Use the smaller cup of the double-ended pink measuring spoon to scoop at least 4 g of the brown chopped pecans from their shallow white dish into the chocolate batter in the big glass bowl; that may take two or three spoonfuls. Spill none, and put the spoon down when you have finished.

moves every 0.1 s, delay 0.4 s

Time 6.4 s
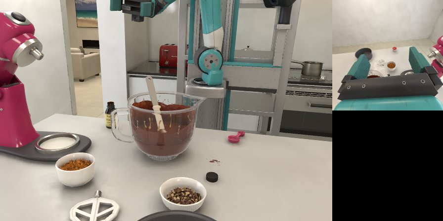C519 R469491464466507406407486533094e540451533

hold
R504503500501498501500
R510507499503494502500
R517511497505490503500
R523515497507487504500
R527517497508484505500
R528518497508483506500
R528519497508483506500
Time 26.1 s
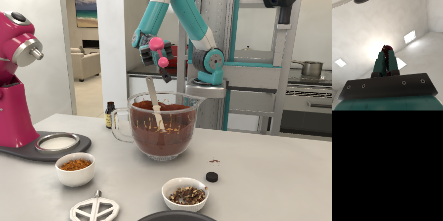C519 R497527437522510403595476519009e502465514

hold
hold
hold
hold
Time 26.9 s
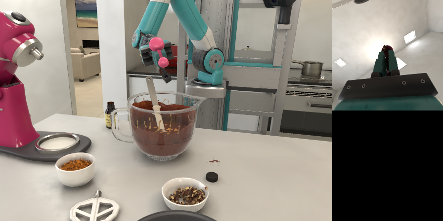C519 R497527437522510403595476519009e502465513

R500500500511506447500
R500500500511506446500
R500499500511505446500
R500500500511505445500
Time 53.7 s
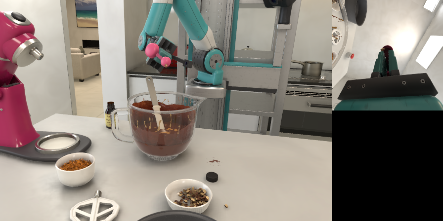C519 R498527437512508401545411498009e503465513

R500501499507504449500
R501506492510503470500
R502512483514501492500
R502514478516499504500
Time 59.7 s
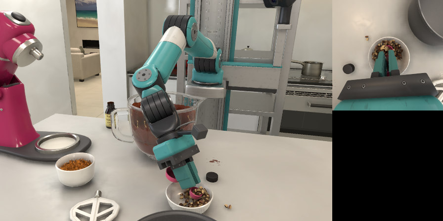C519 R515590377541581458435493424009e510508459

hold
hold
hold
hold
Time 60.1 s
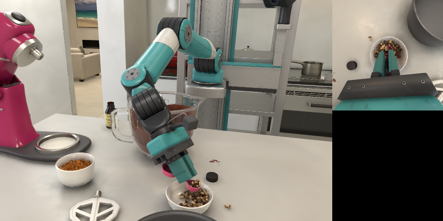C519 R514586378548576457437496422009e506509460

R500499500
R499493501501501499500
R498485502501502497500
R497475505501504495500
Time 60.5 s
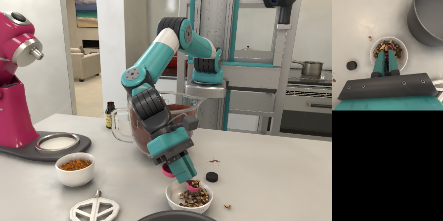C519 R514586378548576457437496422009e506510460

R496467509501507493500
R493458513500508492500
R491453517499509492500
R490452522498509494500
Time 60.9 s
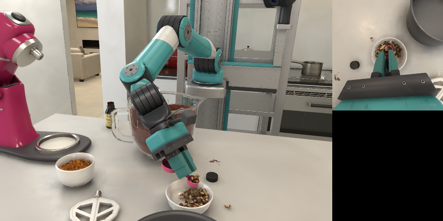C519 R513582379549575456435498424009e506508461

R490452527496509497500
R489455532494510499500
R490460536493511500500
R490466541492513501500
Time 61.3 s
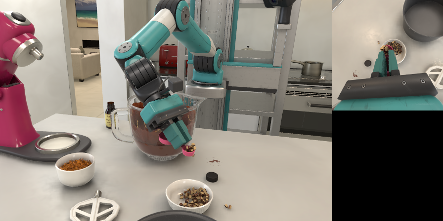C519 R510564385552569450427505432009e504496468

R490471544492514501500
R489476548491515500500
R490480547489514498500
R491483545487513498500
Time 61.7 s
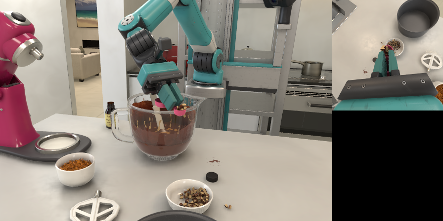C519 R505546399544563436417501444009e507477484

R492486539486512498500
R493488532485511499500
R493489525484510500500
R494490520483510500500
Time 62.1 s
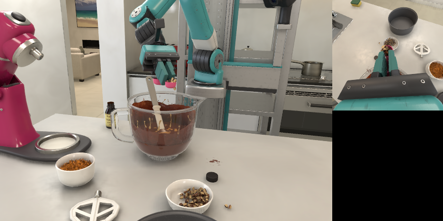C519 R501536419528552419407494464009e514463503

R495490515483509500500
R496490510483509500500
R496491507484508504500
R497494504489503522500
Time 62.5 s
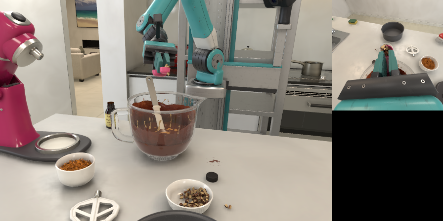C519 R498531432514531406402489481009e515459513

R498498501495498541500
R500500499499496551500
R501501499500496553500
R501500500500495554500
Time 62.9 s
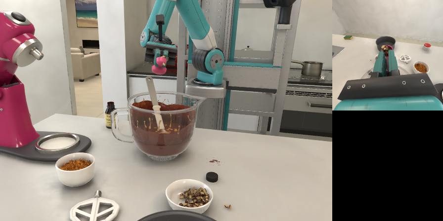C519 R496527436502509400402481496009e507462513

R500500500500495553500
R500500500500496553500
R501500500500496554500
R501500500500496554500
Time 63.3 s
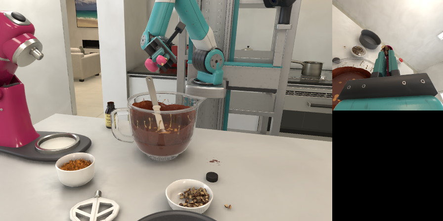C519 R496527436501508400440420493009e505464512

R500500500500496553500
R500500500499496554500
R500500500499495553500
R500500500500496553500
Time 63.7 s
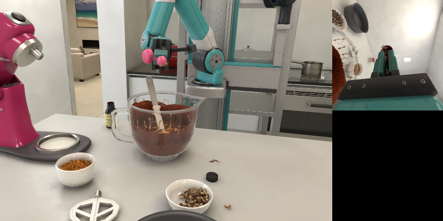C519 R496527436501508400513401492009e505464512

R500499500500496553500
R500499500500496554500
R503500499500495550500
R518500493499493532500
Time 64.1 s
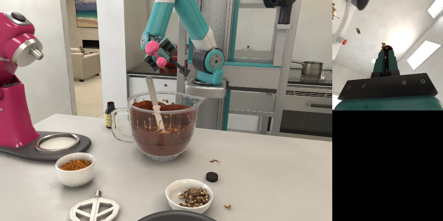C519 R496527436502508400579439497009e504464512

R527500488499491512500
R507501496500498502500
R482500508500505500500
R494500503500501500500
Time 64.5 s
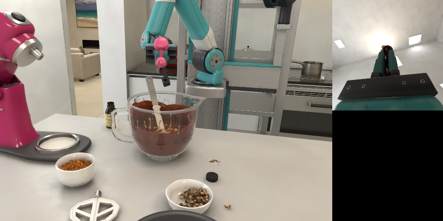C519 R497526436502508400600507503009e505463512

R517500492500495500500
R506500497500499500500
R480499510500506500500
R477500511500506500500
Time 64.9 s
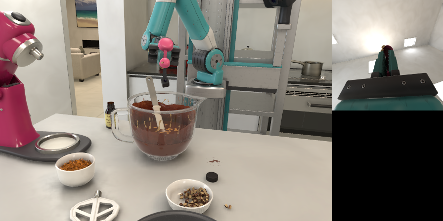C519 R498527435504508400599512504009e506464511

R491500505
hold
hold
hold
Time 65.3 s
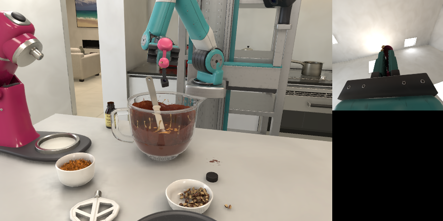C519 R497527436502508400599512503009e505464511

hold
hold
R500500500500501496500
R500500499500502477500
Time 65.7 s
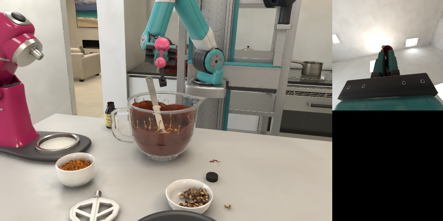C519 R496527436502508400599512502009e505464512

R500500499500503457500
R500500500500504447500
R500500501500504446500
R500500500500504445500
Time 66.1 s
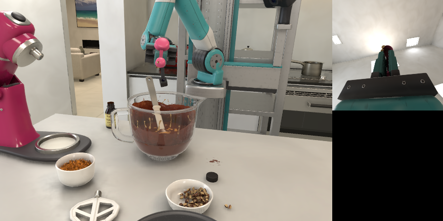C519 R496527436501508400600506502009e505464512

R501500500502504447500
R506502503507499466500
R511505507513494485500
R512508509516492495500
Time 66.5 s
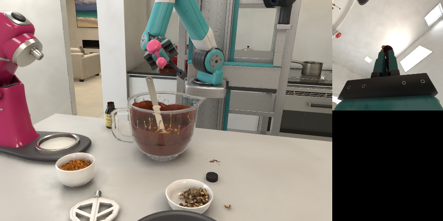C519 R496527436501508400576435496009e505464512

R513509509518491497500
R513509508518491496500
R514508508518492496500
R514507509518493497500
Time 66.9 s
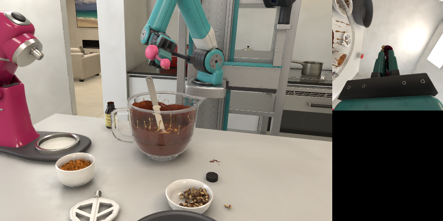C519 R499528438509519402544411487009e509461515

R515506509518493497500
R517506509518493498500
R519507508519492499500
R521507508518492500500
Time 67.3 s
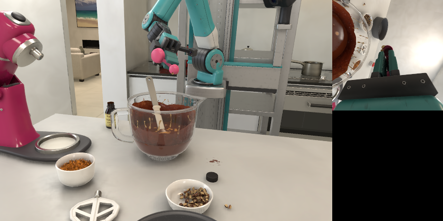C519 R504532441522543412541414469009e520456519

R524508509518492500500
R528508510517491501500
R529509509516490502500
R532510509516488503500
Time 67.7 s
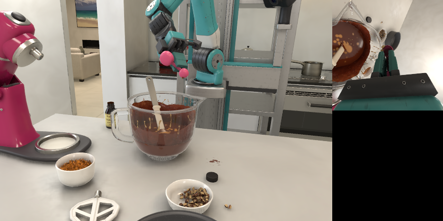C519 R512535445532563429544424452009e528454522

R533512509515488503500
R533513510515488503500
R533515511515487502500
R532516511515487502500
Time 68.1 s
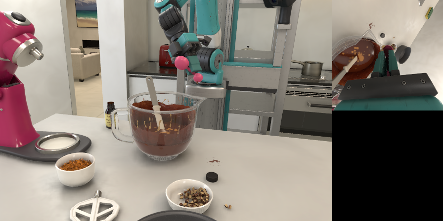C519 R524539449538579452553439441009e534453523

R531517512515488503500
R530519513515488503500
R529521514515489503500
R528524514516489503500
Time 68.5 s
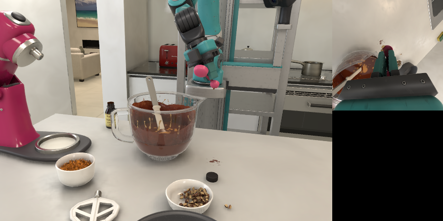C519 R538545454541589479566455440009e536453520

R528526516516489503500
R525528516516489502500
R524529518517489502500
R521532517517490502500
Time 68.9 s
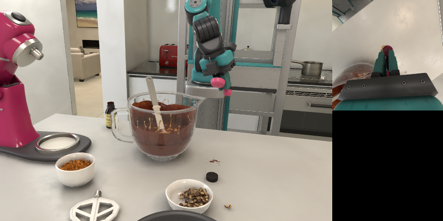C519 R550553460538592506578472444009e538454513

R518532518517491501500
R516534518517491500500
R514534517517492498500
R511537517517493497500
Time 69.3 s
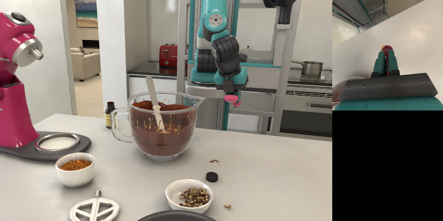C519 R561565467531589534587487453009e541459498

R508537516517494496500
R507536514514495496500
R505532511510497497500
R503526508506498498500
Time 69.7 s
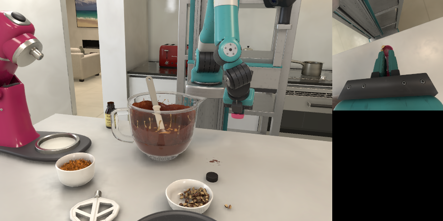C519 R567580474526577559593498462009e545470479

R502521504503499499500
R501515502
R500511501
R500506500
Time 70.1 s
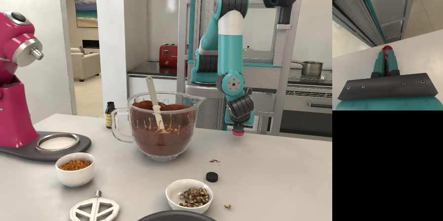C519 R570595480525563574595500468009e548488462

hold
hold
hold
hold
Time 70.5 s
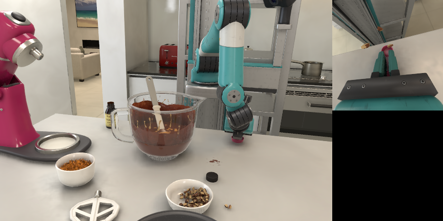C519 R570601481525561575595500469009e549495457

R500500500500500500521
hold
hold
hold
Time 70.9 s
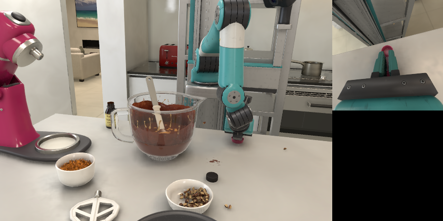C519 R570601481525561575595500469009e549496457

R500497499
R499490498
R498480496500500500540
R497471491500500500540
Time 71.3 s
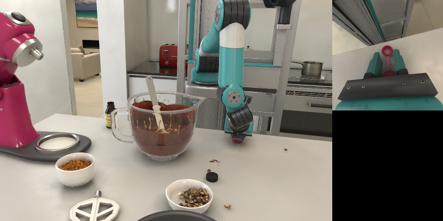C519 R570601481525561575595500469030e549496457

R496466485500500500540
R494467481500500500530
R493471481
R494478484
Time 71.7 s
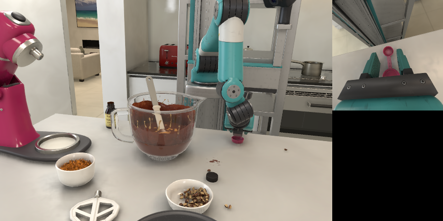C519 R570595479525561575595500469053e548492459

R496486489
hold
hold
R500500500
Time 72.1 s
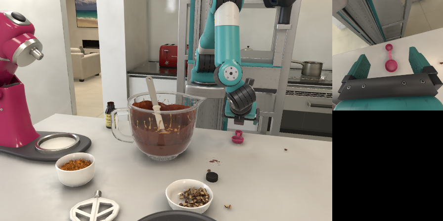C519 R567582472525562575595500469094e545484465

hold
R502501499499502501500
R506502498498506503500
R511504496497510505500
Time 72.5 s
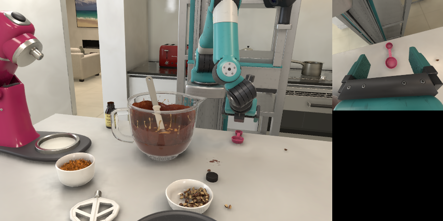C519 R567580470525561575595500469094e544483466

R514505494497513506500
R516505494496515507460
R517505494496517508460
R517506493496517508460
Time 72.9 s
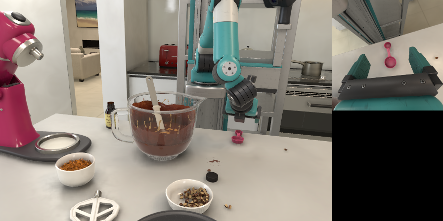C519 R568580469527564572593502463094e544482466

R516506492496517507460
R516506493496516507473
R516506493496516508500
R517506493496517508500
